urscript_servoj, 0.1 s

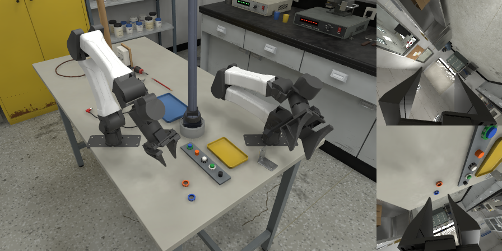R joints 42 -20 136 27 79 10, 244 -79 80, 31 53 -79, -63 73 25, 38. L joints -45 -83 166 26 45 22, 262 315 129, 97 -3 -22, -11 82 -57, 75. Camera 864 -23 694, -79 1 -61, 1 100 0
servoj([0.7382, -0.3480, 2.3758, 0.4756, 1.3806, 0.1723]) # right
rq_move(126) # right
servoj([-0.7817, -1.4572, 2.9035, 0.4455, 0.7867, 0.3900]) # left
rq_move(0) # left

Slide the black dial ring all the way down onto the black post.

servoj([0.8867, -0.3178, 2.3578, 0.4255, 1.4704, 0.1567]) # right
